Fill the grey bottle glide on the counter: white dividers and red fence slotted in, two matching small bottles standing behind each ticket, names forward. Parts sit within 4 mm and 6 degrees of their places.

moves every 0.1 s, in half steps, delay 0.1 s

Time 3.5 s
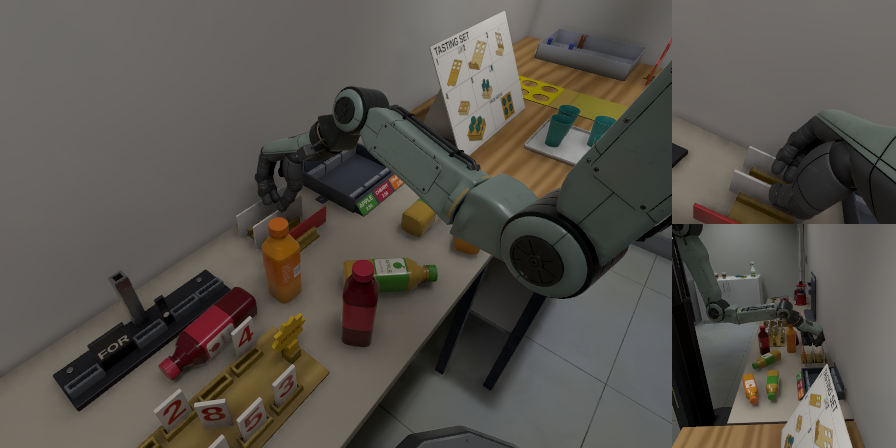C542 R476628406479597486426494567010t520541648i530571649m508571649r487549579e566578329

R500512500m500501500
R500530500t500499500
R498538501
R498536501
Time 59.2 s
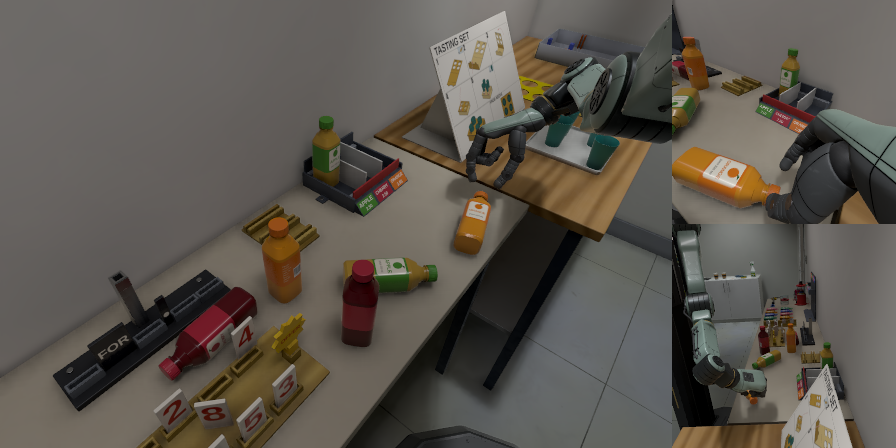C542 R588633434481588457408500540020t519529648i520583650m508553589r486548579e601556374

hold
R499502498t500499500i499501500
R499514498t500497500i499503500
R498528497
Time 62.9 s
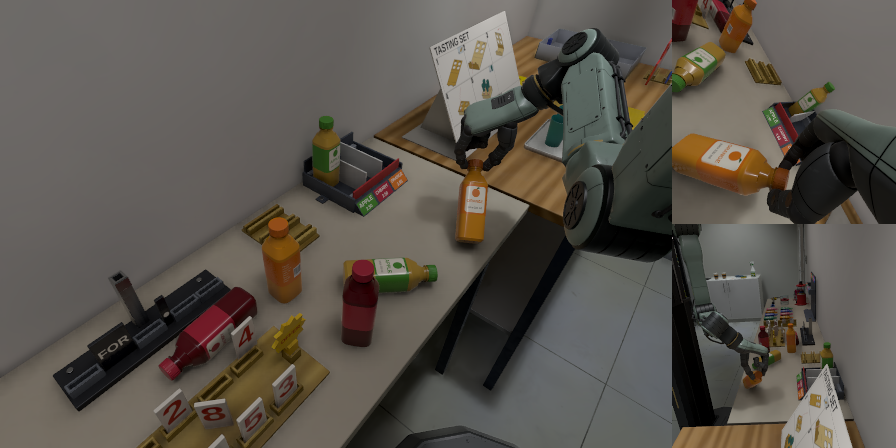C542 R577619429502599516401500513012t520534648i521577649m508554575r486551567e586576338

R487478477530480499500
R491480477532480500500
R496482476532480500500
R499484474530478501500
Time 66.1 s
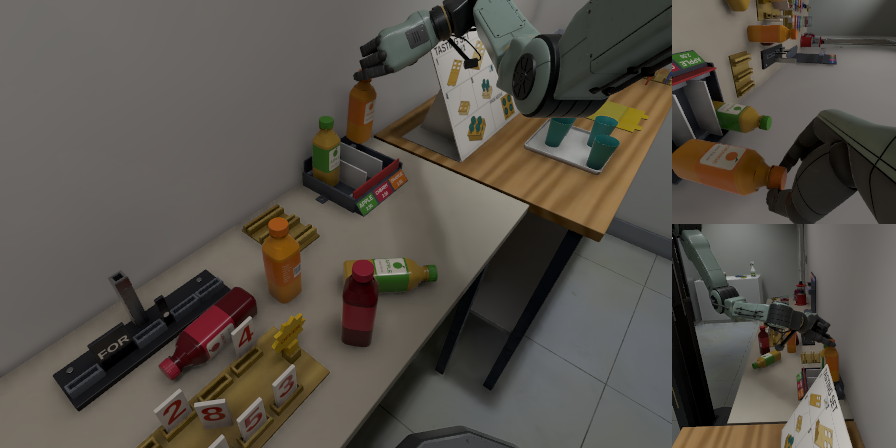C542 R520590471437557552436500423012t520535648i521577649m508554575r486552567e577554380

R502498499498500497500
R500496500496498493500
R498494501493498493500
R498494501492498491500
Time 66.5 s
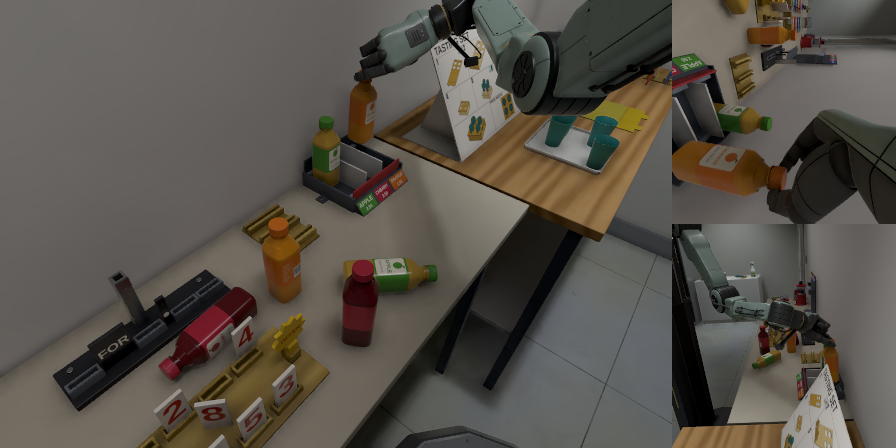C542 R520590471439561550436500423012t520535648i521577649m508554575r486552567e576552382

R499498498492498491500
R500496500496500493500
R502496499498500497500
R502496499499500498500
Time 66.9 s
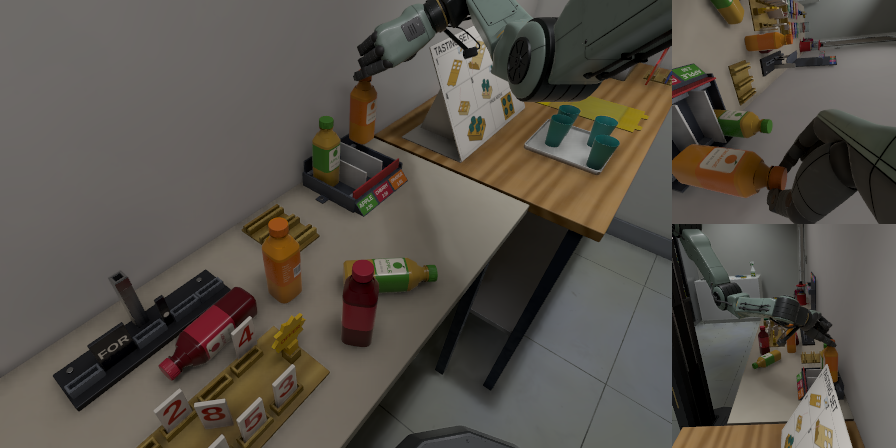C542 R520590471442566547437499422012t520535648i521577649m508554575r486552567e575550384

hold
hold
R500498500
R501498502498500501500
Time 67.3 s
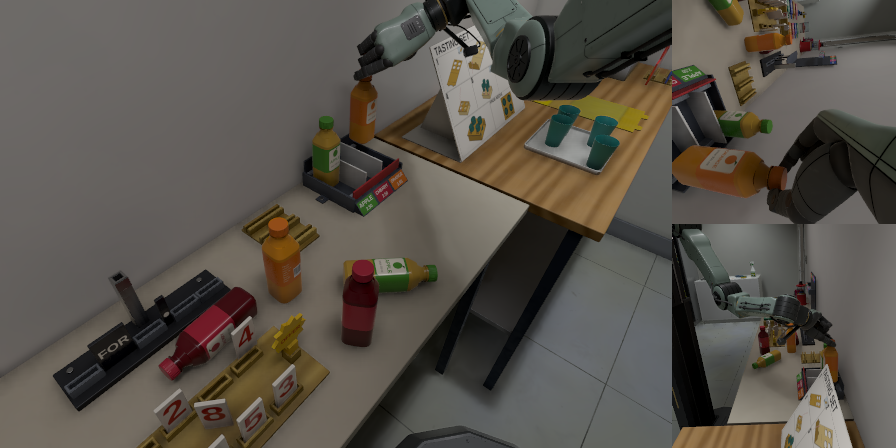C542 R520590471442567547437499422012t520535648i521577649m508554575r486552567e575550385

R501500502497502502500
R502504503
R502512503498502501500
R499518503
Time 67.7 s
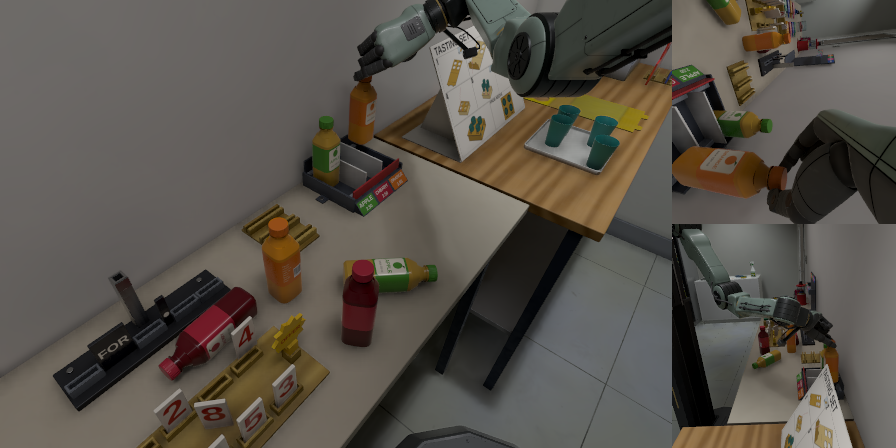C542 R520591472442567546436497423012t520535648i521577649m508554575r486552567e575549385

R496528498
R496536493
R498544494501500502500
R501544497
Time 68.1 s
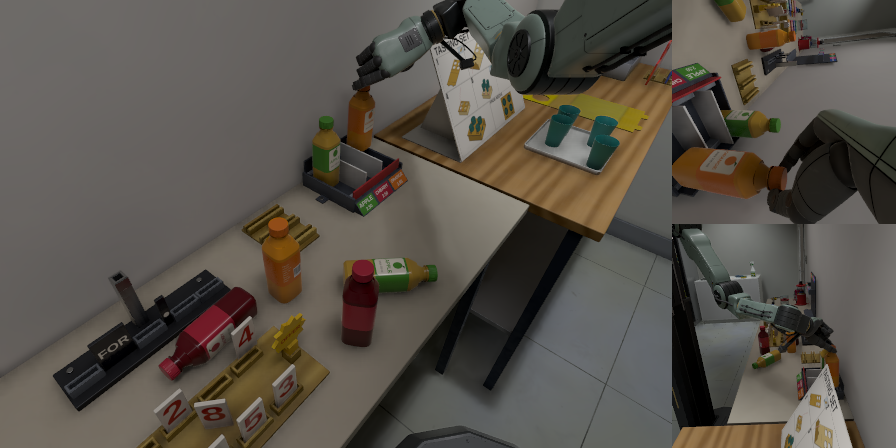C542 R519598472442567546436497423012t520535648i521577649m508554575r486552567e575548386

R502538499503500505500
R504530499507500507500
R504520499507502507500
R502510499
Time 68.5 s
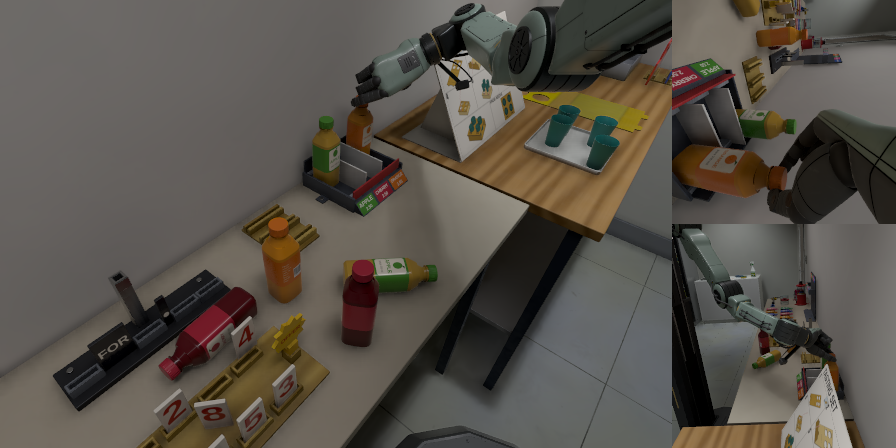C542 R520606472439563548436496423012t520535648i521577649m508554575r486552567e576548387

R501502497501500502500
R501500497
hold
hold
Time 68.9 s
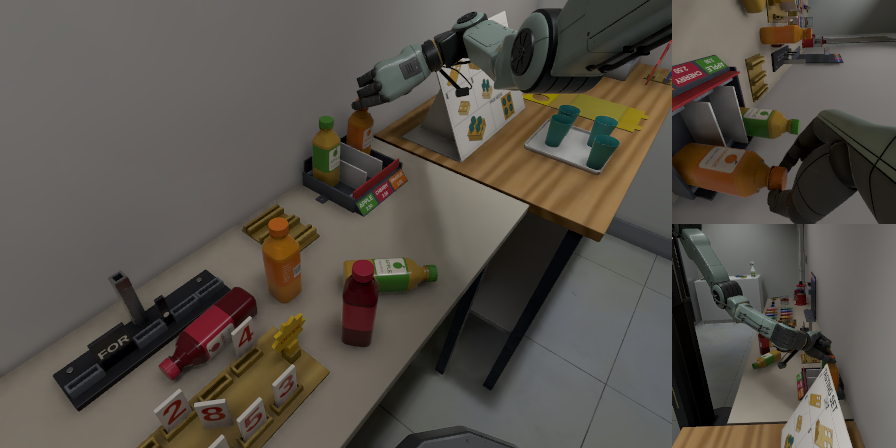C542 R520608471438561549436496423011t519535648i521577649m508554575r486552567e576548386

Rt501510498i502491498
Rt501500500i500499500
Rt500499500i500501500
R500502500
Rt500500499i500501500
hold
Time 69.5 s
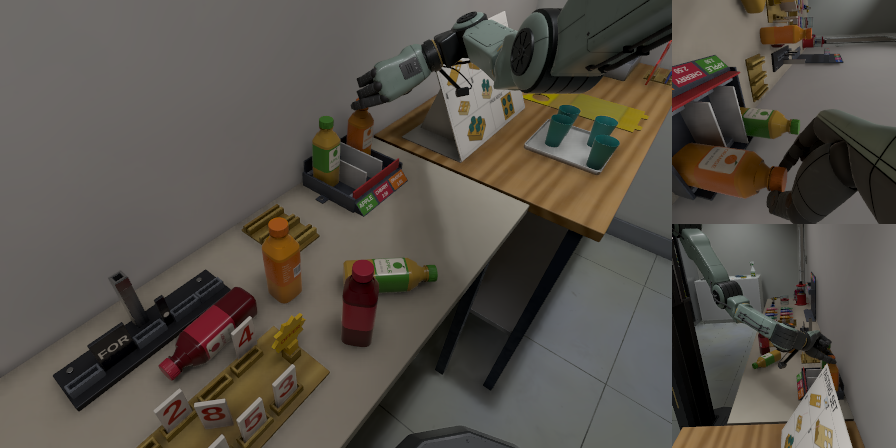C542 R520608472438561549436496423015t519532648i521579649m508554575r486552567e576548386

hold
hold
R499480498t501501500i500500499
R498464497
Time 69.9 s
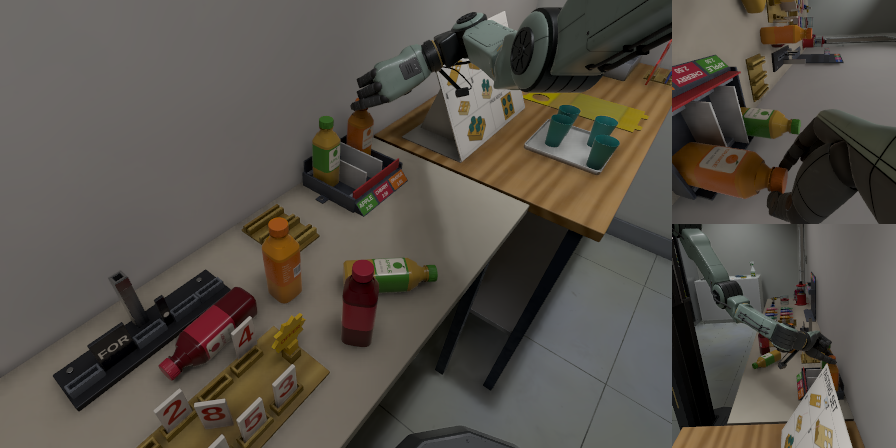C542 R520608472438561549436496423016t519532647i521580649m508554575r486552567e576548386

R491468487500506500500
R483478475500512500500t500500501m500500501r500499501
R479482466499514498500t500498501i500502501m500499506r500498506
R474486457499514498500t500497501i499503501m500498509r500497508
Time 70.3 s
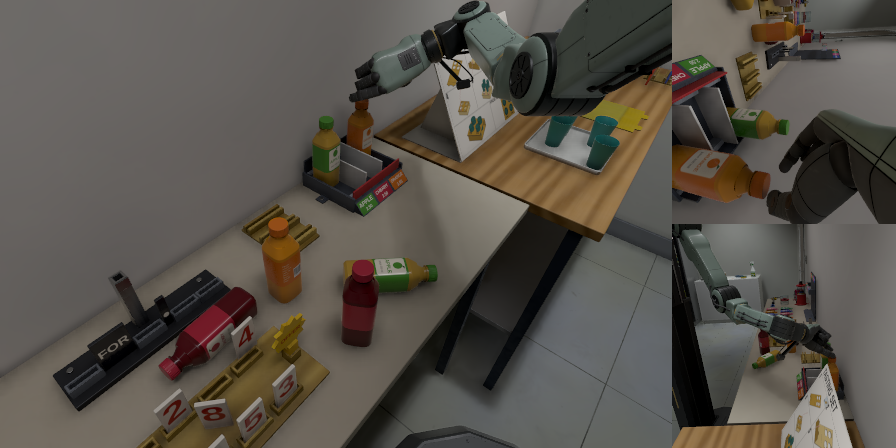C542 R518602469441562552432496426015t520532647i521579648m508554576r486552567e575555379

R467494448500516500500m500498509r500497508
R462498441500518500500m500500507r500499506
R456500431499520498500m500500505r500500504
R448502419499522498500r500500503
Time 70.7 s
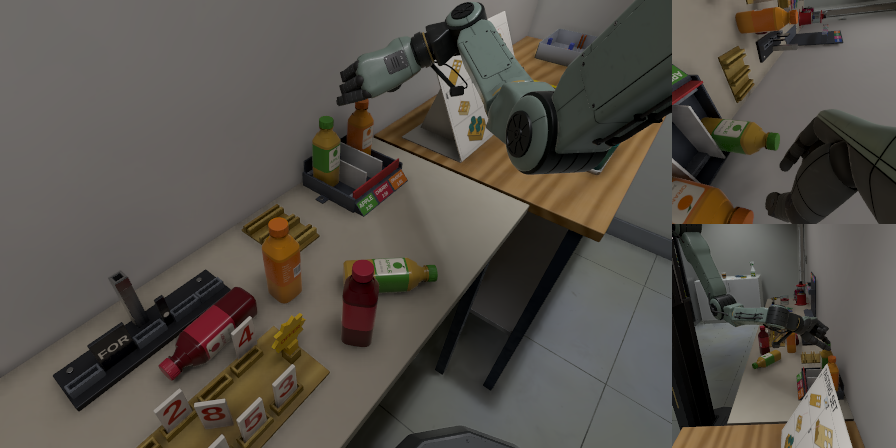C542 R511600457450563559422497437018t519530648i520583649m508552586r486548577e572569357

R444504410499524498500m499500502
R442508407499524498500i500501500
R440510405499526498500
R440512405499526498500
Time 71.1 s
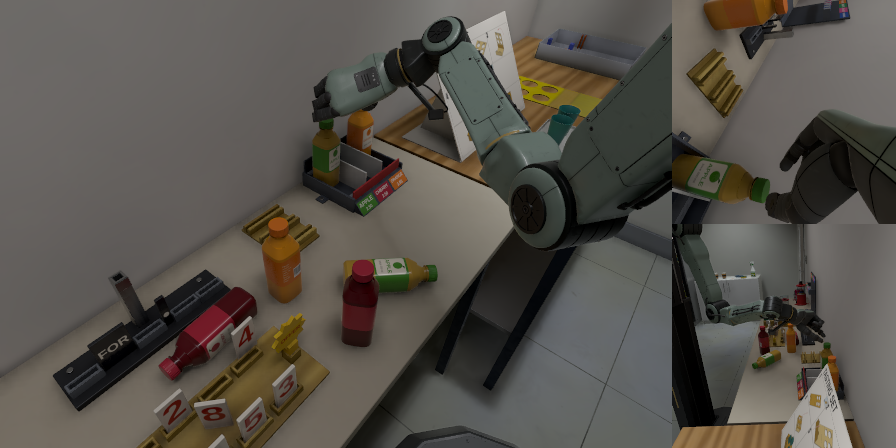C542 R500601440462565565413498450019t519530648i520583650m508552589r486548579e571576340

R442512407499526498500
R444512410499524498500m500500501
R444512414499522498500
R447512418497522499500
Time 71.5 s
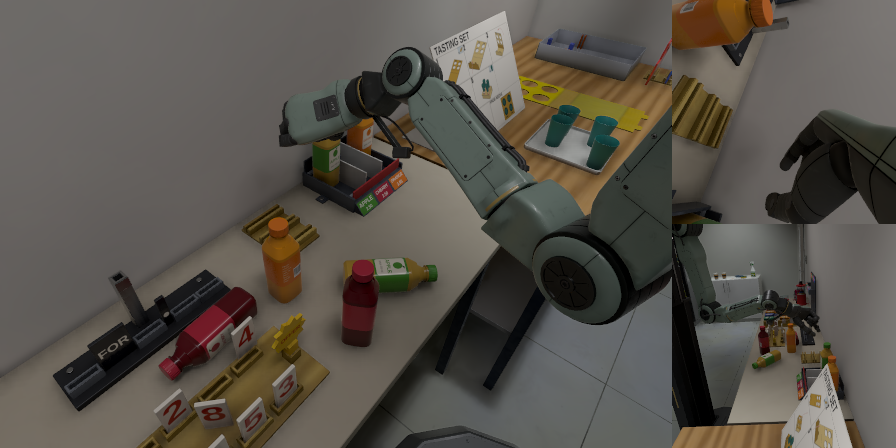C542 R488603420477567571405500469019t519530648i520584650m508552589r486548579e574580321

R449512421497522499500
R450512423499522498500
R450512423499520498500
R452514422499520498500
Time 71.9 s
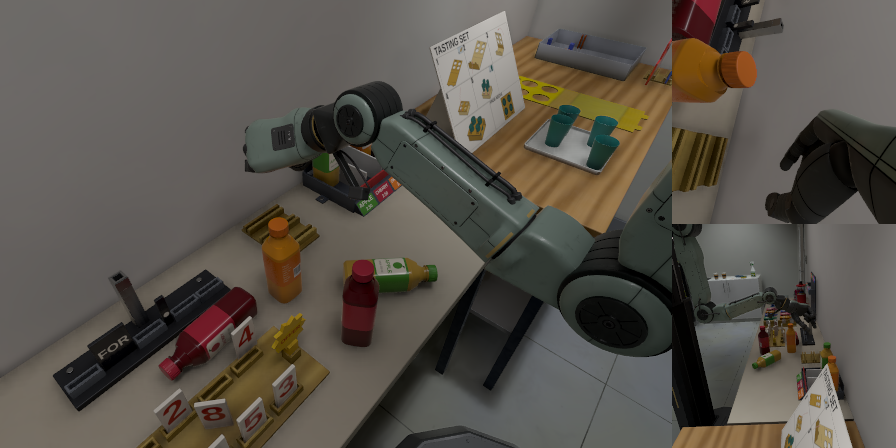C542 R477606402491568573401502486019t519530648i520584650m508552590r486548579e577580314

R454518422499522498500
R455520419497522499500
R453520416497522499500
R452522412498524497500
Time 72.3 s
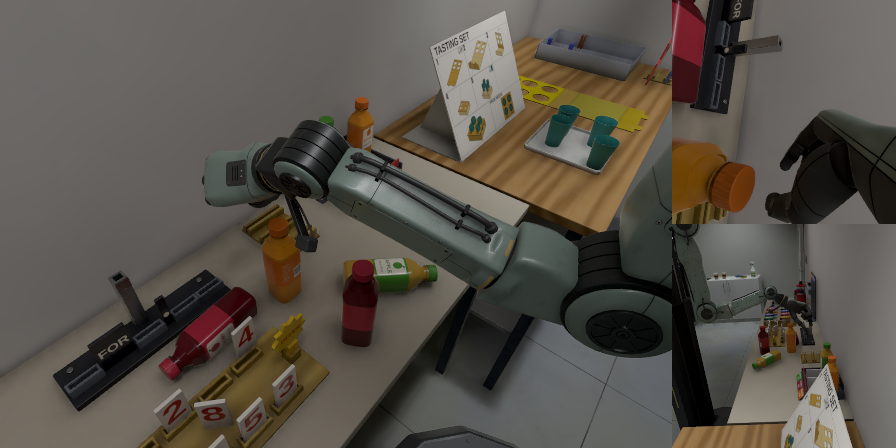C542 R467610384504568573400503502019t519530648i520584650m508552590r486548579e574580314

R453528409498526497500
R453530406499526498500
R455532405497526499500
R455532405496526498500
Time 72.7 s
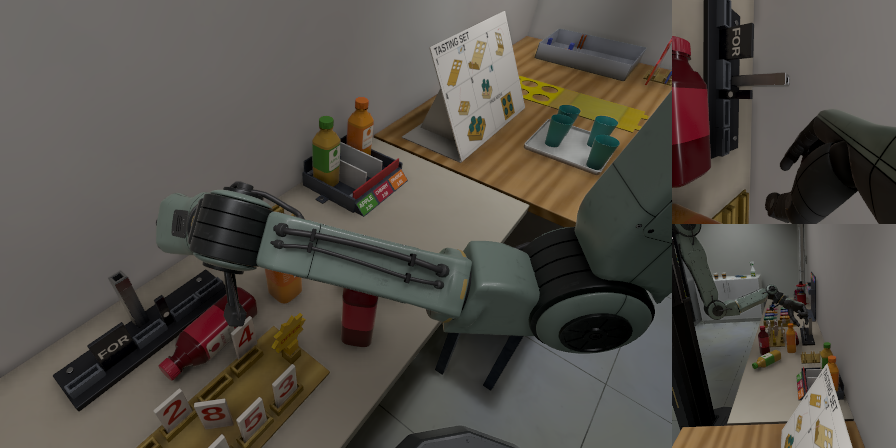C542 R458616364519568571402505521019t519530648i520584650m508552590r486548579e562579313

R457534404496526498500
R460532409499524498500
R462530415499522498500
R466528424497520499500
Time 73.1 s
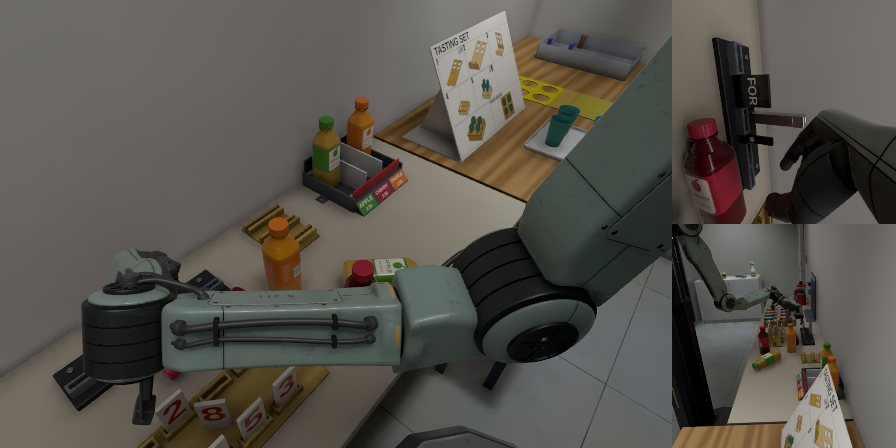C542 R449623343533568565409506540019t519530648i520584650m508552590r486548579e544574307

R471526435496518498500
R475526445496516498500
R479526454497516499500
R486530466497516499500
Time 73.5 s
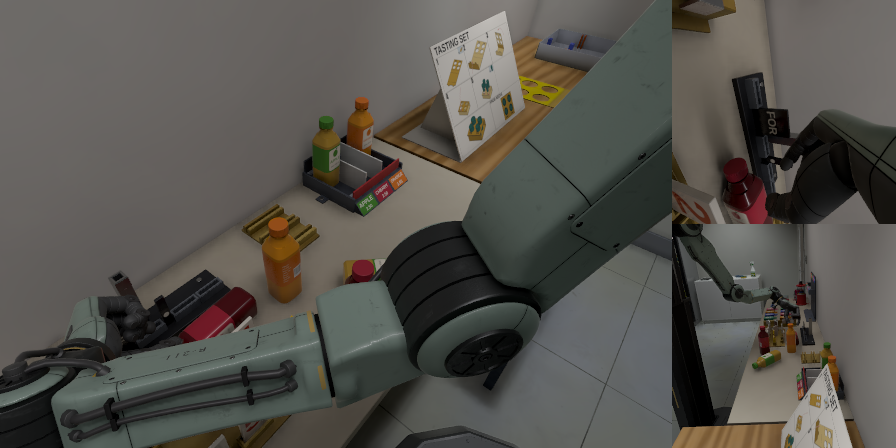C542 R442629328543568559415508553019t519530648i520584650m508552590r486548579e527565300

R492522481497510499500
R498510494
hold
R501500502498500501500
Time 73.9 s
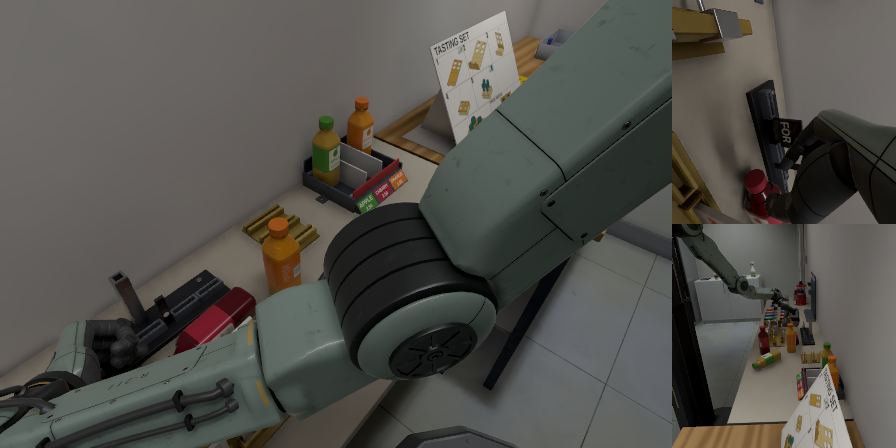C542 R440633323548569555420509559019t519530648i520584650m508552590r486548579e517558296

hold
hold
R500500500
R501502502
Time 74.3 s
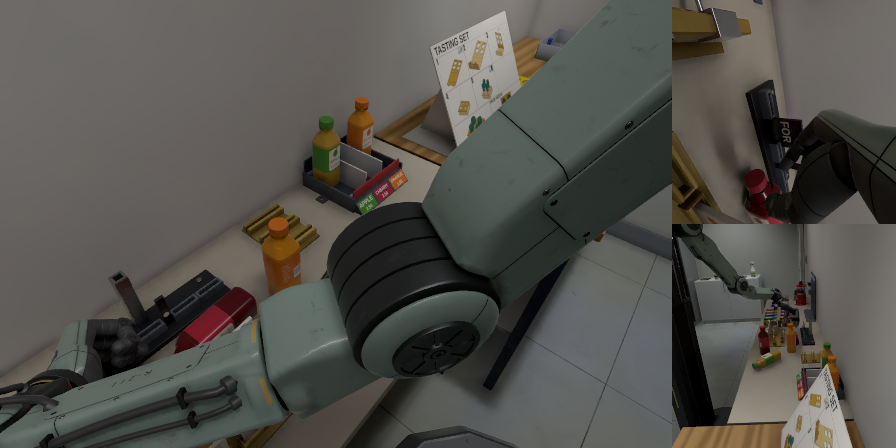C542 R440633323547569555420509559019t519530648i520584650m508552590r486548579e518558296

R505514504
R506528505
R507538507
R507540510
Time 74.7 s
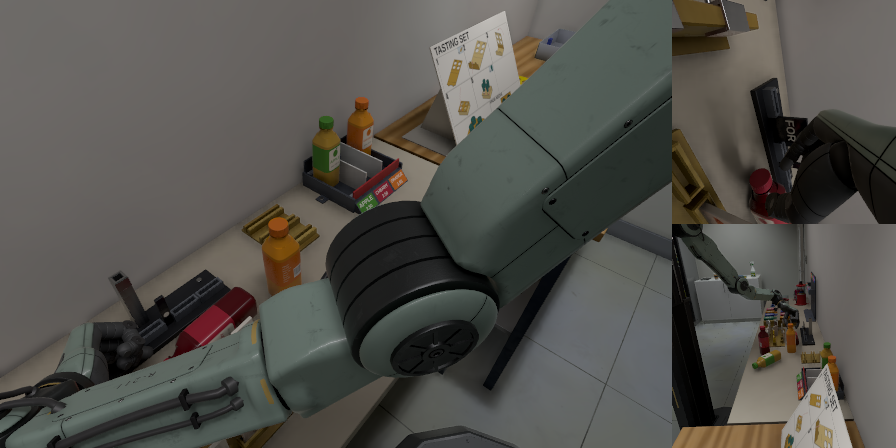C542 R441637324548569555420509559019t519530648i520584650m508552590r486548579e517557296

R507532507
R505520504
R501510502
R501504502
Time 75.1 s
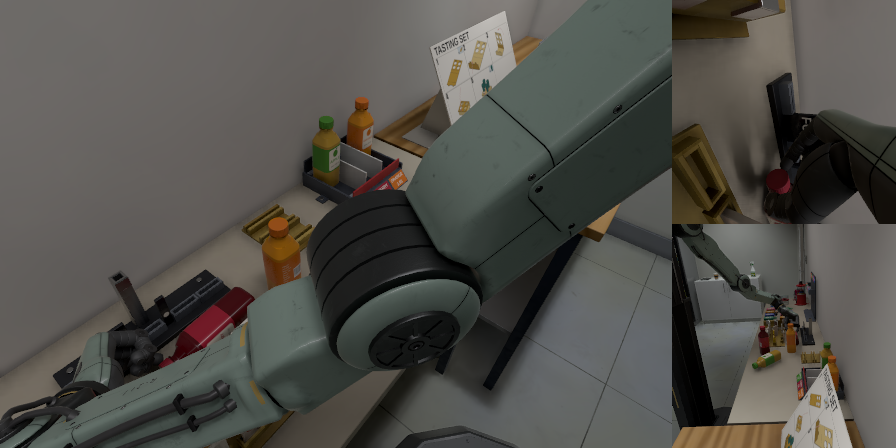C542 R443643325548569555420509559019t519530648i520584650m508552590r486548579e514555296

hold
hold
Rt500501500
Rt500504500i500496500
Ri500493500
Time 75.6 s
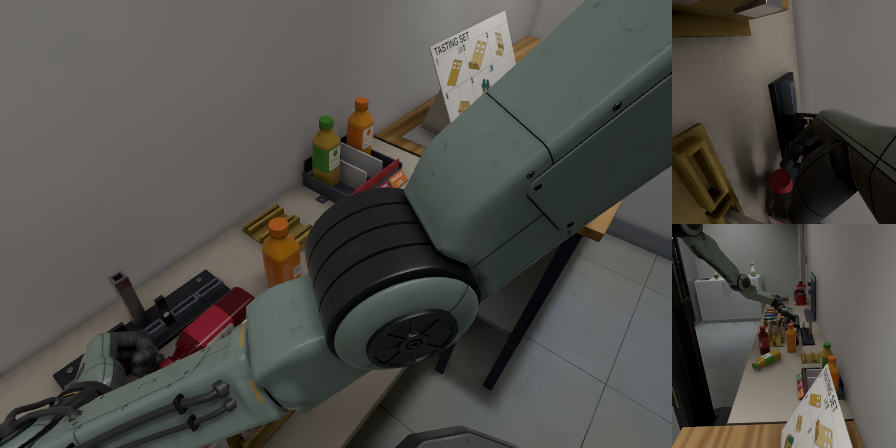C542 R443644325547569555420509559019t519530648i520584650m508552590r486548579e513554296

Rt500504500i501490500
Rt500501500i500501500
Rt501509498i501495498m500500497r500500498
Rt502517495i502488496m500500496r500500496
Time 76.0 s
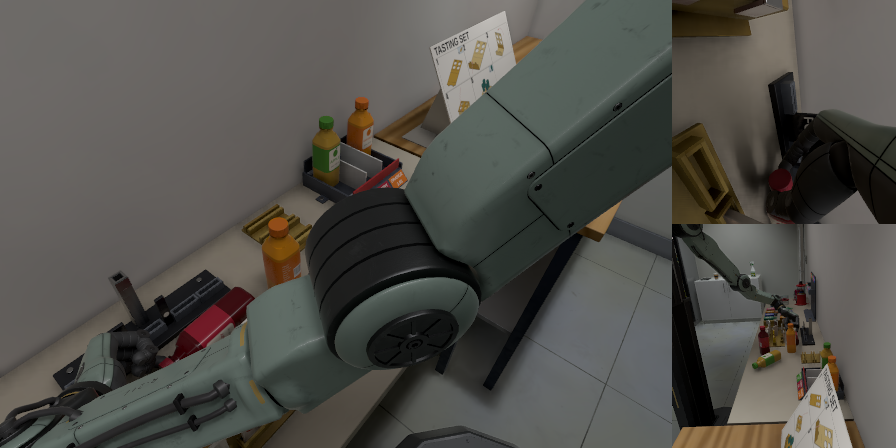C542 R443644325547569555420509559014t519532649i521579650m508552590r486548579e514554296

Rt502519494i502484495
R500498500498498501500t501519495i502482495m500500496r500500496
R498488501495498503500m500500496r500500497
R501478502492500506500t501517495i503482495r500500497
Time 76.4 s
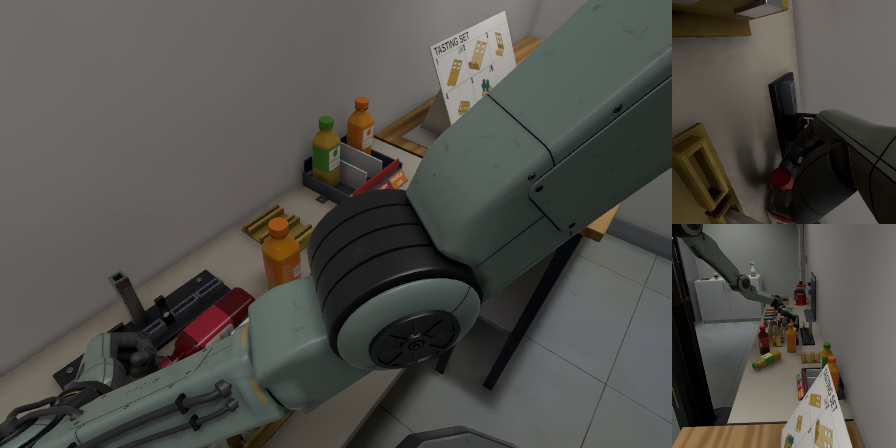C542 R443644325547570554419509558011t520535648i520579649m508552585r486548575e517558297

R502468503488500508500m500500496r500501497
R503464505488500511500
R503462505488500511500m500500496r500501497
R503458505485500510500
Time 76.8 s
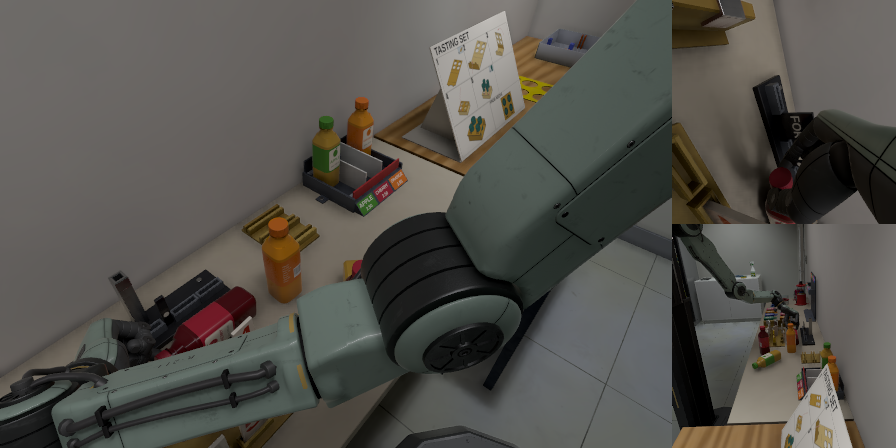C542 R443638326542576549419509558011t520535648i521579650m508552581r486549571e526564300

R504454507482500512500m500501497r500501497
R507452510481498515500
R510450515478498517500
R513448515475500517500m500501499r500502499
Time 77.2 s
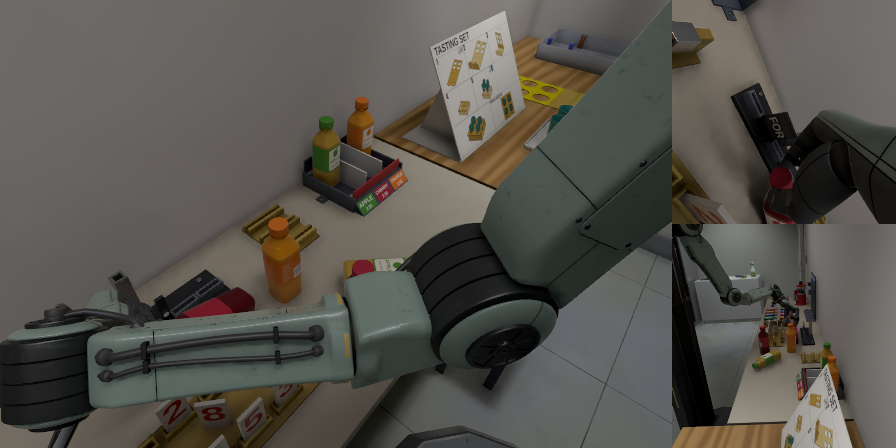C542 R444628327532587536417508555011t520535648i521579650m508553577r486550568e539572306

R510454515477500516500
R508464512481500515500
R504480507490500510500
R501494502497500502500
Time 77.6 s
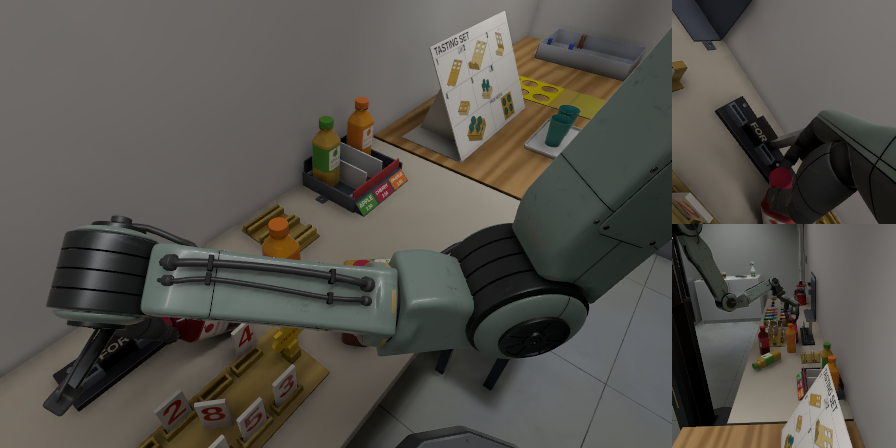C542 R446620329521595521416506554012t520535648i521579650m508554576r486552567e547575310

hold
hold
hold
R501498502
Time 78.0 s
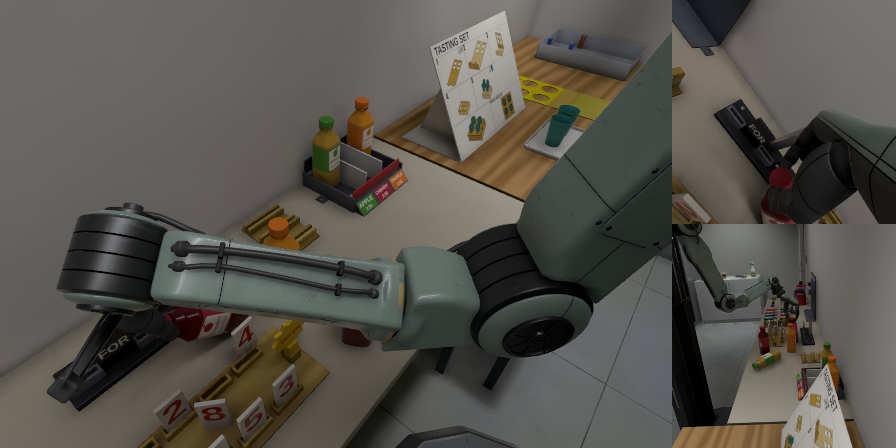C542 R445620329521596521416507554012t520535648i521579650m508554576r486552567e546575310

hold
R502500503
hold
hold
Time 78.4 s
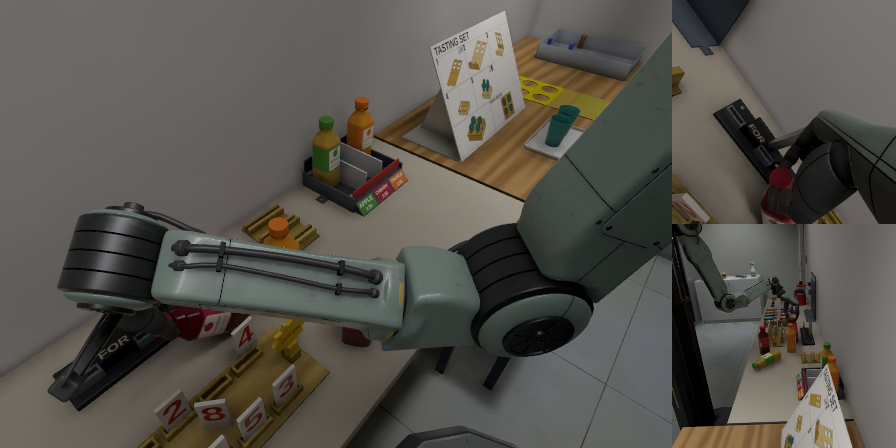C542 R446620330521596521416507554012t520535648i521579650m508554576r486552567e547575310

R500498500
hold
R501494502497500502500t502519495i503480494
R506484508488500508500t502520494
R510476515478500515500
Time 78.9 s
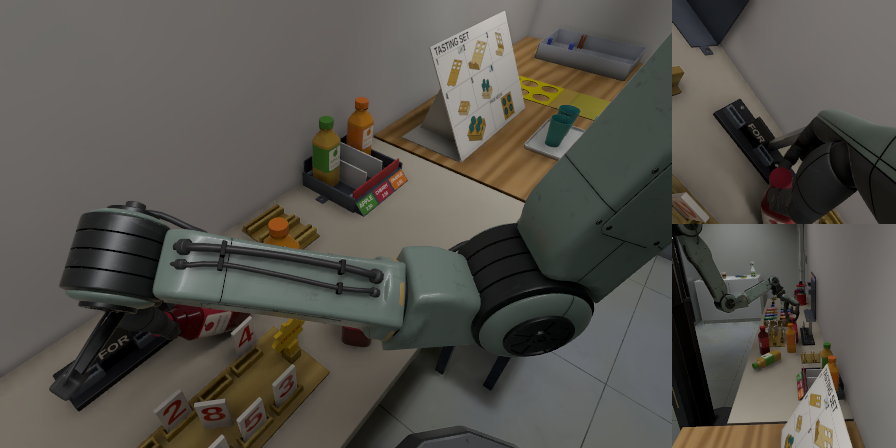C542 R446619330520596520416507554012t520535648i521579650m508554576r486552567e547575310

R515472519472500519500
R517472522471500522500
R517474522470500523500
R517476522469500521500
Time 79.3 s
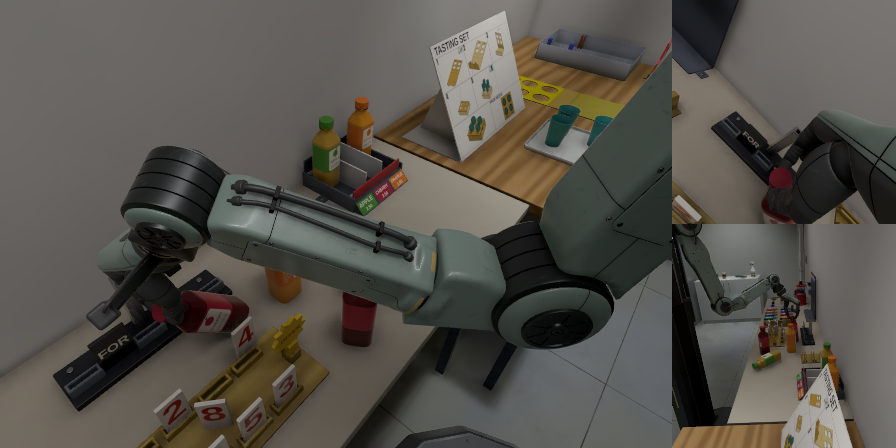C542 R448614333505600498415505552012t520535648i521579650m508554576r486552567e558578315

R517476525469500521500
R517472525470502523500
R520466525470502523500
R520460537475500520500
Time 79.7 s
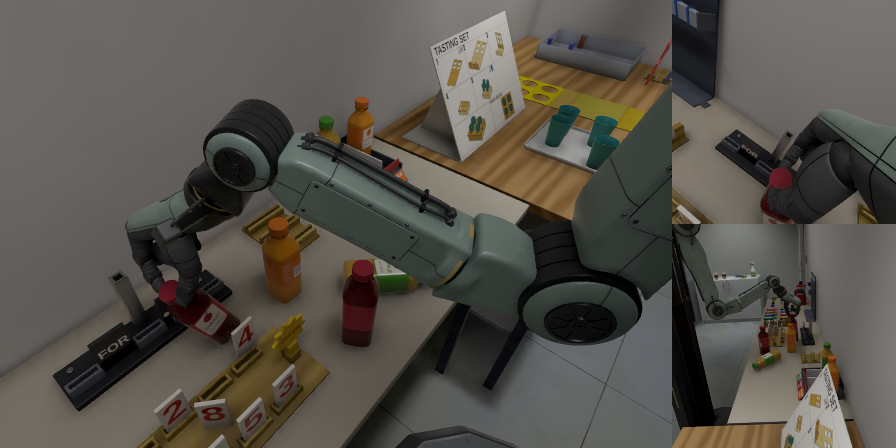C542 R451608337488596475415503552012t519535648i521579650m508554576r486552567e566579316

R520452561486500512500
R523452584495502506500
R523460598501502504500
R526468603501502504500
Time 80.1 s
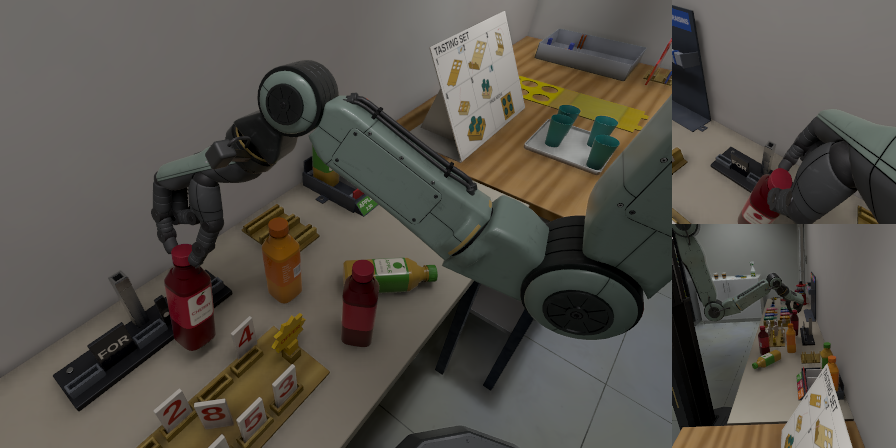C542 R456599351479591466415500552012t519536648i521579650m508554576r486552567e565579320

R535474602
R543476599501500502500
R548476596501502502500
R554478594
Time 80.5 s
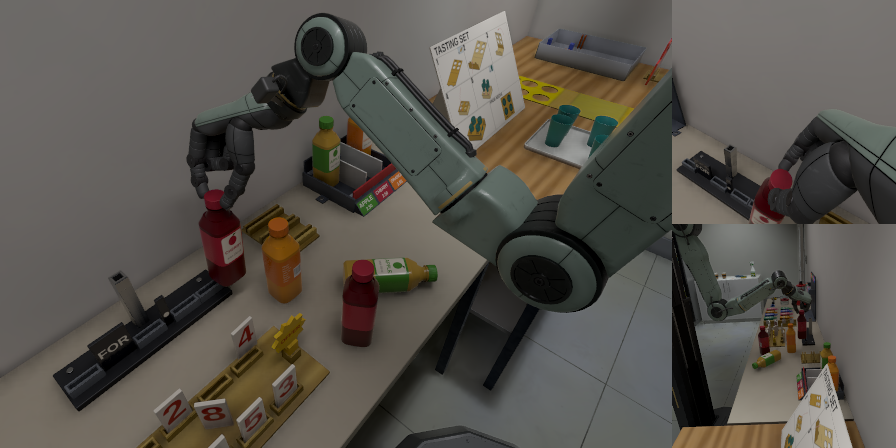C542 R462594371477591466415498553012t519536648i521579650m508554576r486552567e563578326

R562482591499502498500
R565484589
R568488587
R571490583499502498500
